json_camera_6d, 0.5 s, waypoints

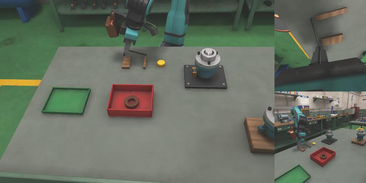R -45 -176 1028, -26 64 72, -9 73 -68, 4. Camera 662, -7 -68 -73
{"arm": {"position": [-0.045, -0.176, 1.028], "rotation": [0.962, 0.240, 0.129, -0.091, 0.730, -0.678], "gripper": 0.004}}

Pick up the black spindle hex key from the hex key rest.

{"arm": {"position": [0.003, -0.196, 0.965], "rotation": [0.784, -0.286, 0.550, 0.604, 0.553, -0.573], "gripper": 0.000}}
